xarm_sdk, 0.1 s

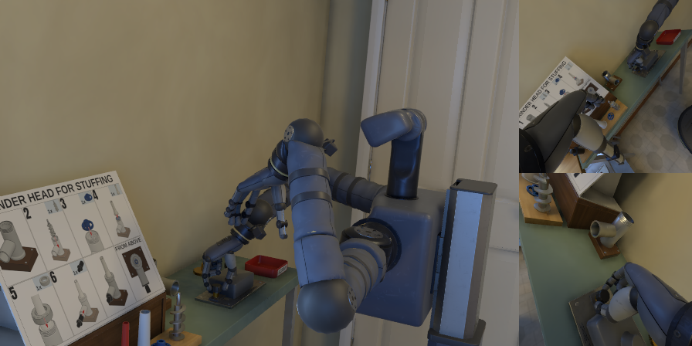R 492 61 46, -1 0 -100, 80 60 -1, 13, tips 17 27 124, 15 67 125, 6 43 66, -9 40 58, -22 40 53. L 250 349 317, 0 0 -100, -94 34 0, 96, tips 15 12 123, 21 -106 124, 4 -106 125, -13 -107 122, -28 -104 102. Base. Camera -261 1520 669, 40 -90 -19, -91 -42 7
right.set_servo_cartesian([491.9, 60.9, 46.0, -179.7, -0.5, 126.9])
right.set_gripper_position(115)
right.move_thumb(16.9, 27.1, 124.0)
right.move_index(15.0, 67.1, 125.3)
right.move_middle(6.4, 43.1, 66.1)
right.move_ring(-9.4, 40.1, 58.5)
right.move_little(-21.6, 39.6, 53.2)
left.set_servo_cartesian([250.0, 349.3, 316.8, -179.9, -0.1, -109.8])
left.set_gripper_position(850)
left.move_thumb(15.1, 12.0, 123.1)
left.move_index(21.1, -105.7, 124.2)
left.move_middle(4.0, -106.2, 125.3)
left.move_ring(-12.5, -106.9, 121.5)
left.move_little(-28.1, -104.4, 102.2)
base.move(0.0, 0.0, 0.0)

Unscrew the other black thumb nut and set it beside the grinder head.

right.set_servo_cartesian([493.8, 61.7, 46.8, -179.6, -0.4, 99.1])
right.set_gripper_position(123)
right.move_thumb(16.9, 26.5, 124.0)
right.move_index(14.9, 67.4, 125.3)
right.move_middle(6.4, 43.2, 66.3)
right.move_ring(-9.3, 40.2, 59.0)
right.move_little(-20.8, 39.8, 53.2)
left.set_servo_cartesian([250.4, 349.6, 316.9, -179.9, -0.1, -109.8])
base.move(0.0, 0.1, 0.0)
